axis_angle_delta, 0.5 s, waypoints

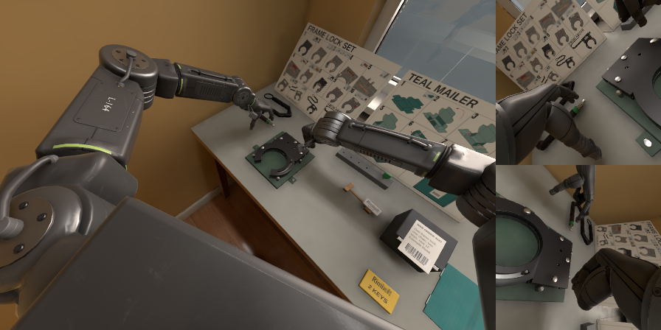R 577 -4 861, 10 -20 -97, 80 59 -4, 0, tips 19 38 69, 14 44 106, 5 36 64, -9 33 56, -19 32 53. L 634 196 842, 0 0 -100, -85 53 0, 81, tips 13 11 103, 20 -89 104, 6 -90 105, -9 -33 55, -18 -33 50. Base. Camera 119 29 1368, 49 22 -84, 40 -91 0

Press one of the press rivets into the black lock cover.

right position: -0.8 2.7 0.6; rotation: 0.98 0.08 0.20 2.8; thumb: -0.1 -0.1 -0.1; index: 0.0 -0.3 -0.1; middle: 0.0 0.0 -0.1; ring: 0.0 0.0 0.0; little: 0.0 0.0 -0.4
left position: 0.0 0.8 1.7; rotation: -0.01 0.02 -1.00 2.9; thumb: -0.1 0.0 0.0; index: 0.0 0.0 0.0; middle: 0.0 0.0 -0.1; ring: 0.0 0.0 0.0; little: 0.0 0.0 0.0
base: 0.0 0.0 0.0
